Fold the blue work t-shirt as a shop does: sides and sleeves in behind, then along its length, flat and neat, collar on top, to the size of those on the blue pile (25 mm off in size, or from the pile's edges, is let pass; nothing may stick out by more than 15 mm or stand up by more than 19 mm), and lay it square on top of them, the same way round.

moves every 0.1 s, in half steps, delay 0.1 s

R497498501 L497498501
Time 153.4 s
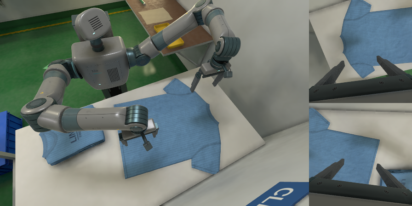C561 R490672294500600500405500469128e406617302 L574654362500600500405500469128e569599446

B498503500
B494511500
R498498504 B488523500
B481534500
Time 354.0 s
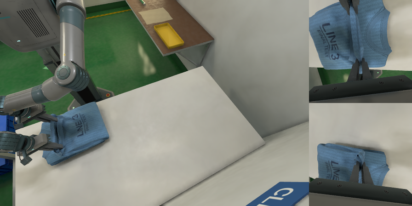C561 R377707290523597512414525456010e281617291 L357707330522597512414525456011e420617346

R497500501499500502500
hold
hold
hold
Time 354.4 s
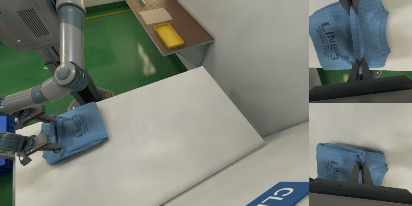C561 R376708290522597512414525456010e281617291 L356708330522597512414525456011e419617346

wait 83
R496502498499500502500 L494502499499500502500
R491508495498500504500 L489508494498500504500
R488510494497500505500 L486510493497500505500
R486510493495500506500 L487510495495500506500
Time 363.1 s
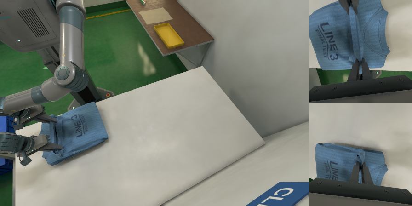C561 R376709290521597511413524456010e281617291 L355709329521597512413524456011e419618346

R486506493494500508500 L487506495494500508500
R485504494494500511510 L487504495494500511510
R483500493494500512506 L483502493494500512505
R481498493494500512512 L481498493493500514515
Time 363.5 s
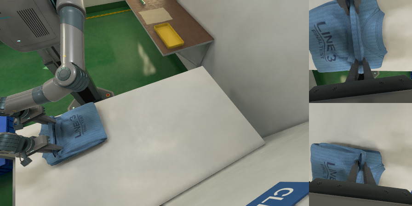C561 R373710288517598509412519456020e281617291 L353710328517598509412519456021e419619346

R478494491493500514500e513480493 L480496492493500514500
R476492490493500514520 L476492490493500514520
R472490488493500514500 L474490489493500514500
R471488487493500514518 L472488488493500514518e506500501
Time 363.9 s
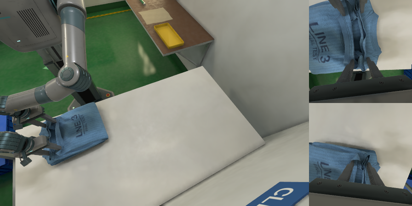C561 R370710286510599505411511455050e283615290 L350709326510599505411511455050e421620347

R472484488494500512500 L472486488494500512500e503496499
R472482490494500512512 L472484488494500511512e501494498
R475478492 L474478489495500509500
R478474491496500507508 L478474491496500507508
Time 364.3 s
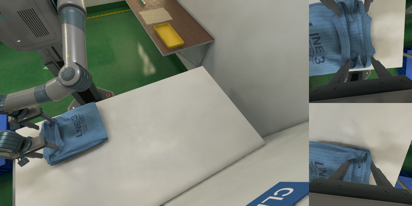C561 R365708284503600502411504455080e283612289 L345707324503600502411504455080e422619347

R480468492 L480468492
R483464493498500504500 L483464493
R487460495 L487460495
R490458497 L490460497
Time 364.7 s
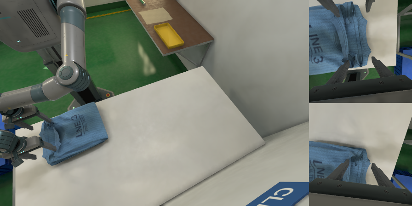C561 R362703282501600501411501455088e281609289 L342703322501600501411501455088e421618346

R494460499 L494460499
R496462500500500500503 L496462500499500502503
R497470501 L497470501
R499476502 L501478503
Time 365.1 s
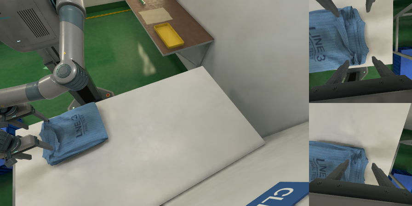C561 R361697282501600500411501455091e279606289 L340697321500600501411500455091e420614345

L501486503
hold
hold
hold
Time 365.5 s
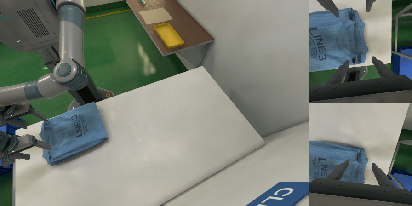C561 R360695282501600500411501455091e278605288 L340695321500600501411500455091e421613345

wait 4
R504498505501500498475 L503498506501500498476
R512498506502500496460 L510498512502500496460
R525498508503500495468 L519500519502500492460
R536500512504500493464 L528500528503500490460
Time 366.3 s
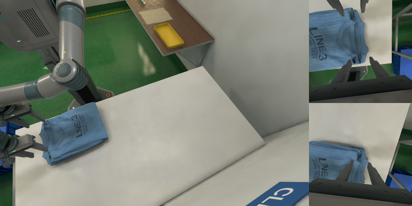C561 R361695282502600501411502455040e279605288 L341695322501600501411501455047e421613345

R549502514505500491500 L538502535506500489500e513490500
R557506516506500489485e528510499 L544506541506500489483
R559510517507500486500 L546510542506500488500
R557514516507500486500 L543516543507500486500
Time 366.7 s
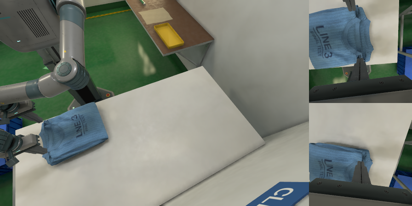C561 R368696283506600503411507455000e282606288 L346695326506600503411507455000e423612345

R549520514506500485500 L537520537507500486500
R541524512505500487500 L531526532506498488500
R530528511 L526528525505500491500
R525526508503500495500 L519526519503500495500
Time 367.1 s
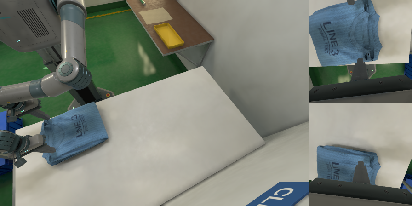C561 R376699285513599507412515455000e285610289 L352698332513599507412515455000e424613345

R516522508 L515522515
R511516506 L509516509
hold
hold
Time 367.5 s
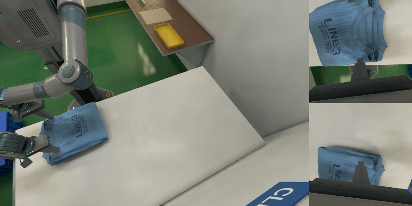C561 R379703286515598508412518456000e287613289 L355703334515598508412517455000e424615346

hold
L501500503
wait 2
L501498503
hold
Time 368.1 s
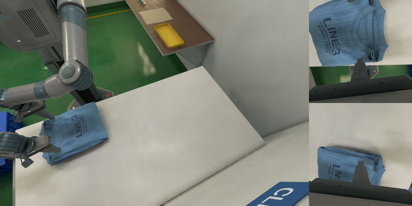C561 R379703286516598508412518455000e287613289 L355703334515598508412517456000e424615346

R499504502 L499504502
R499512502 L499512502
R496522500 L497522501
R494526499 L494526499
R490528497 L492528498
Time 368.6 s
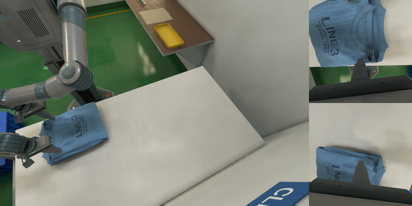C561 R379706286516598508412518455000e287614289 L354705334515598508412518456000e424616346

R488528496 L488528496
R486524497 L487526495
R484522496 L483522493
R483518493 L481516493
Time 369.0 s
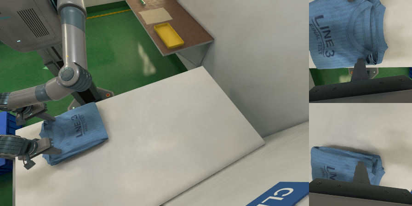C561 R377710285516598508412518455000e287617290 L353710333516598508412518456000e422620347

R481514493 L481514493
R480510492 L481510493
R481508493 L483508493
R485506494 L485506494
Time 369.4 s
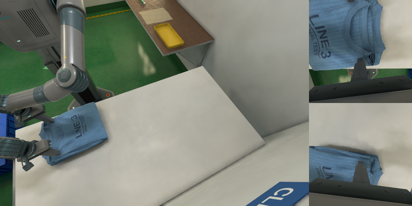C561 R373713283516598508412518456000e284618291 L349713331516598508412518456000e417622347

R488504496 L487506495
R492502498
R494502499 L494502499
hold
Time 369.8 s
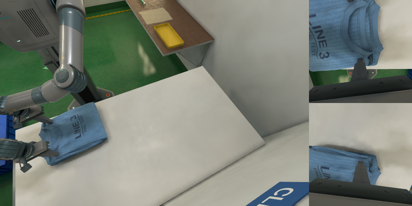C561 R372714283516598508412518455000e283618291 L347714330516598508412518455000e415622347

hold
hold
hold
hold
hold
hold
hold
hold
L501498503
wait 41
R499498502 L499500502
R497500501e501494498 L497500501
R494500499 L494500499
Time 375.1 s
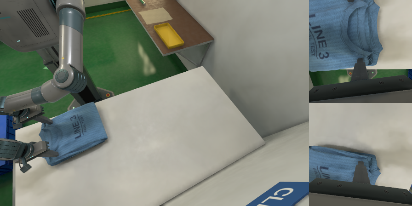C561 R371714282516598508412518455000e282618291 L347714330516598508412518455000e415623347

R492500498 L492500498
R488498496 L488500496
R487500495 L487500495e481498497
R487500495 L487500495e481496497
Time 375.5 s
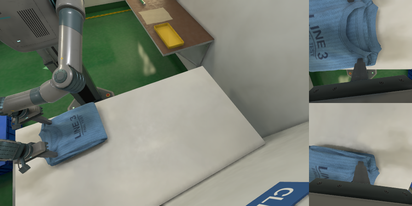C561 R370714282516598508412518456000e282617291 L346714329516598508412518456000e414623347

R487500495 L487500495
R485500494 L487500495
R485500494 L485500494
R487498495 L487500495
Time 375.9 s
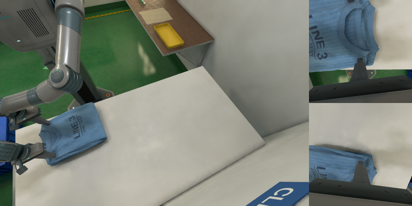C561 R367715280516598508412518455000e279617291 L343714328516598508412518456000e410622346

R488498496 L487500495
R490498497 L490500497
R492498498 L492498498
hold
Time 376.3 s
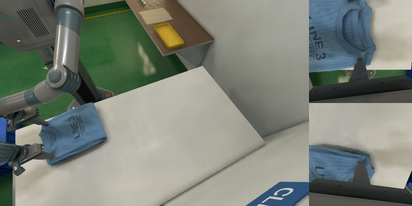C561 R366715279516598508412518456000e278617292 L341715327516598508412518455000e408623346

hold
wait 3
R501500503 L501502503
R501504503
L501504503
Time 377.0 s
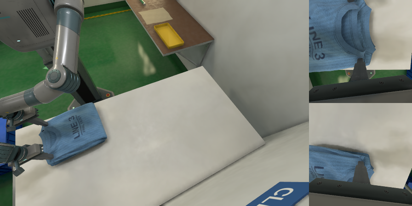C561 R365715279516598508412518456000e278617292 L341715327516598508412518456000e408623346

R501504503 L501504503
hold
hold
hold
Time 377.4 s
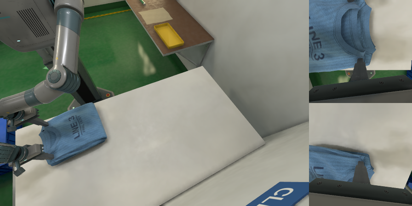C561 R365716279516598508412518455000e278618292 L341715327516598508412518455000e408623346

hold
R501502503 L501500503
L501502503
R501504503
L501502503
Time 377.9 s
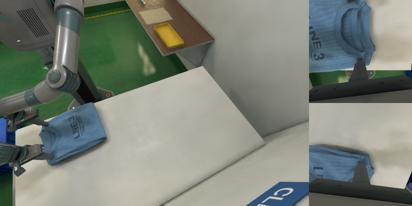C561 R365716279516598508412518455000e278618292 L341716327516598508412518456000e408623346

hold
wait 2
R501500503 L501500503
R501502503 L501502503
hold
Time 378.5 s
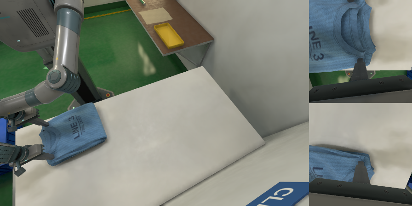C561 R365716279516598508412518455000e278618292 L341716327516598508412518456000e408624347

L501502503
hold
hold
hold
R498500504 L501500503
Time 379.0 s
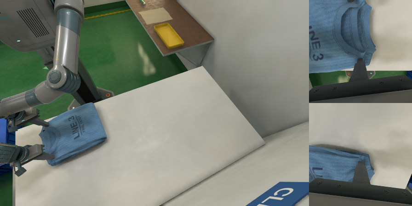C561 R365717279516598508412518455000e278618292 L341717327516598508412518456000e407624347

R499502502 L501502503
R499504502
R501502503 L501502503
hold
hold
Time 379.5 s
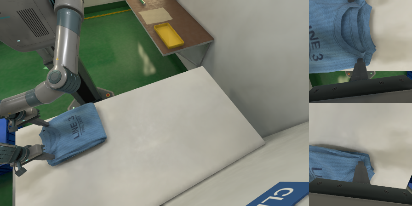C561 R365718279516598508412518456000e278619292 L341717327516598508412518456000e407624347

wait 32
R497498501 L497500501
R496500500 L496500500
R492500498 L492500498
R490500497 L490500497
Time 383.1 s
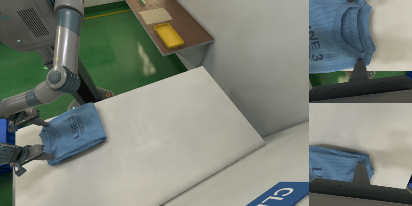C561 R365718279516598508412518455000e278619292 L341717327516598508412518456000e407625347

R488500496 L488500496
R488498496 L490500497
R492498498 L492498498
R496498500
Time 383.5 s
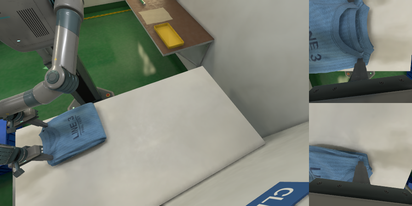C561 R363718278516598508412518456000e277619292 L339718326516598508412518456000e405625347

L497498501
hold
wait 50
R499488502 L501490503
R501478503500500500510 L501478503500500500510
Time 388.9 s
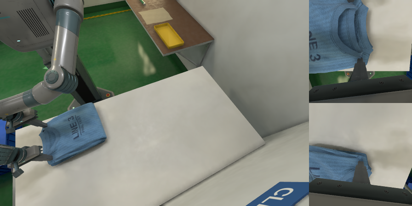C561 R363718278516598508412518455000e276619292 L338717326516598508412518456000e404625347

R501462503499500502508 L504464502499500502508
R504452505498500504508 L505452503498500504510
R508446506496500507500 L508446506496500507500e534468491
R513446509495500509516 L513446509495500509524
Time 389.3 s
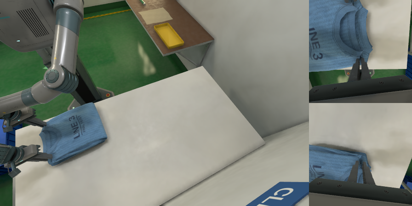C561 R363713278515599508412517455016e275616292 L339712326515599508412516455016e406623346

R520452513494500512500 L520454513494500511500
R527462518494500512512e548474486 L527464517494500512513
R534472522493500514500 L535472518493500514500
R537480524493500514504 L541480521493500514504
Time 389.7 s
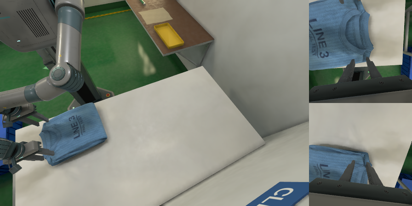C561 R366706280509599505411510455044e279612290 L342705327509600504411510455045e414618345

R539488525494500512500 L541490521494500512500
R534496522494500511500 L537498519497500510500
R528502519 L527504517498500508500
R521504516497500505500 L520506513
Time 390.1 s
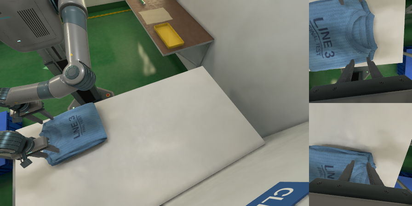C561 R372704283502600501411502455048e289610289 L348704330502600501411502455049e426618347

R515506510 L515506510
R510504507499500502503 L510504507
hold
hold
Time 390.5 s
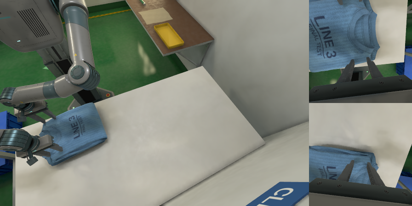C561 R374705284500600501411501455051e293611289 L350705331500600501411501455049e430619349

R501500503 L501500503
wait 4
R501504503 L501506503
R501514503 L501514503
R501526503 L501526503
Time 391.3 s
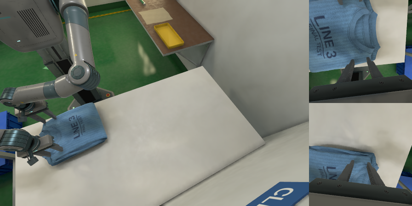C561 R374706284500600501411501455051e293611289 L350705331500600501411501455049e431619349

R501536503 L501536503
R500540504 L501540503e497518505
R501540503 L501540503
R501534503 L501534503
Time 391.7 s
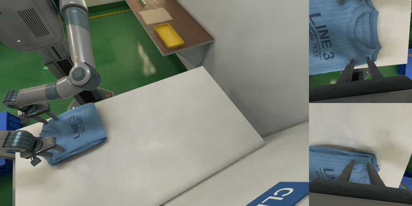C561 R374712284500600501411501455051e294615290 L350711331500600501411501455049e430623350

R501526503 L501528503
R501518503498500499497 L501520503
R501512503498500499496 L501514503
R499508502
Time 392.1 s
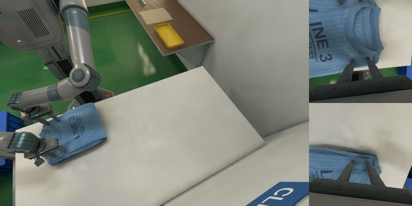C561 R374715284501600501411501455048e295617290 L350716331500600501411501455049e429625350

R499504502500500500503
hold
hold
hold
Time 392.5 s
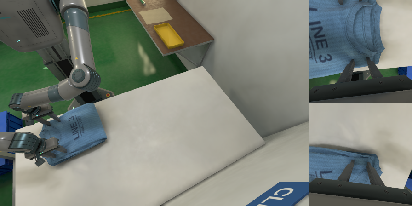C561 R374717284501600501411501455050e295618290 L350717331500600501411501455049e429625351

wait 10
R501502503 L501502503
R501504503 L501504503
hold
hold
hold
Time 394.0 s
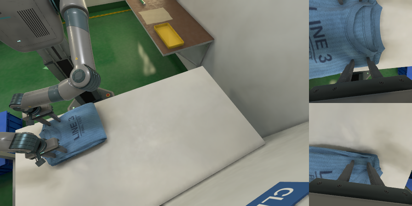C561 R374717284501600501411501455050e295619290 L350717331500600501411501455049e429626351

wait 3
R499500502 L499500502
R497502501 L497502501
R494502499 L494502499
R490502497 L492502498
R488500496 L488500496
R488500496 L488500496
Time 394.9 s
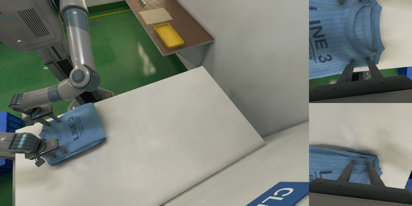C561 R374718284501600501411501455050e294619291 L350718331500600501411501455049e428626351

R488500496e496494498 L488500496
R488500496 L488500496
R490500497 L490500497
R492498498 L492498498
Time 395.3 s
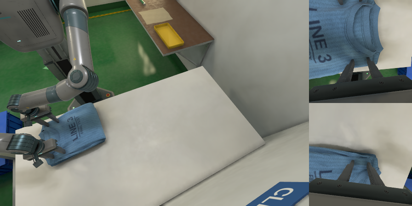C561 R372718283501600501411501455050e293618290 L348718330501600501411501455049e426626350

hold
hold
L500500500
hold
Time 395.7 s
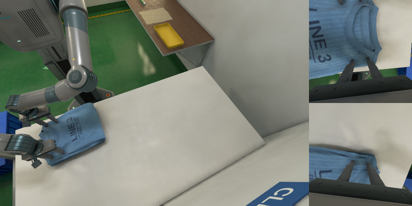C561 R371718283501600501411501455050e292618290 L347718330501600501411501455049e425626350

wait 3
R497500501 L499498502
R496500500 L497498501
R494500499 L494500499
R490500497 L490500497
R488500496 L488500496
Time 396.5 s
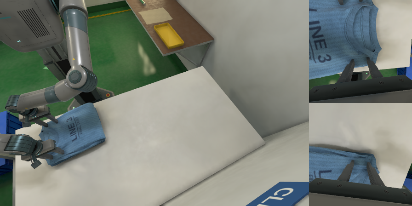C561 R370718282501600501411501455050e291617290 L346718329501600501411501455049e424627350

R487500495499500502500 L487500495
R487500495 L487500495
R488500496 L487500495
R488500496 L488500496
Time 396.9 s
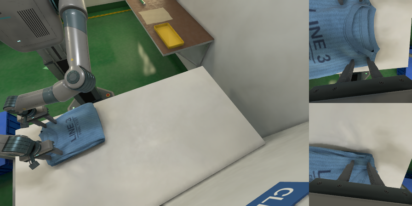C561 R368718281501600501411501455050e290617290 L344718328501600501411501455049e422627350

R490498497 L488500496
R492498498
R494498499 L494498499
hold
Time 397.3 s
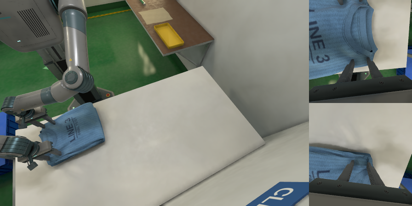C561 R367718281501600501411501455050e289617290 L343718327501600501411501455049e421627349

hold
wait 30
R499490502 L501492503
R499480502 L501482503497500501503
R501464503 L501466503
